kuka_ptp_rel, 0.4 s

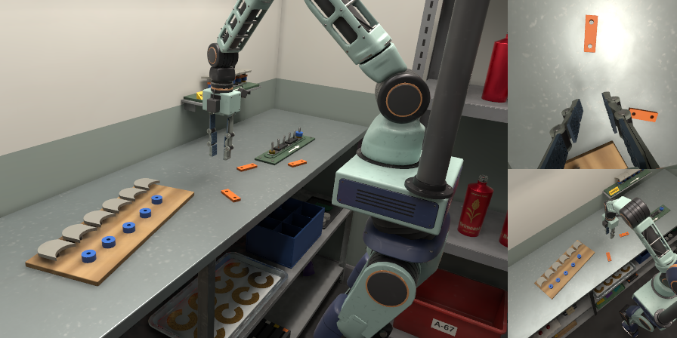R joints -19 40 -29 103 27 44 66, 524 -27 90, 0 0 -100, -100 0 0, 38. Torso joints 419. Base. Camera -156 963 531, 46 -80 -38, -86 -51 6

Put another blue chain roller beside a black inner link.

PTP_REL {A1 -11.47, A2 1.92, A3 0.51, A4 -3.95, A5 -0.33, A6 1.86, A7 13.35}
